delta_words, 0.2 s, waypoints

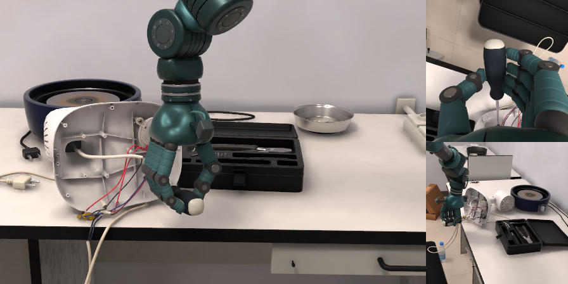R -39 418 952, 3 99 -15, -92 -3 -40, 24, tips 0 -24 145, 35 18 146, 12 19 146, -12 18 146, -35 16 147. Camera 510, 1 33 94, 100 -2 0

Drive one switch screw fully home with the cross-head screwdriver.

R right 2 up 1 away 2 tipnear 5 cw 2 tipleft 11 close 15t500528489i500488496m500485494r500489496l500491497
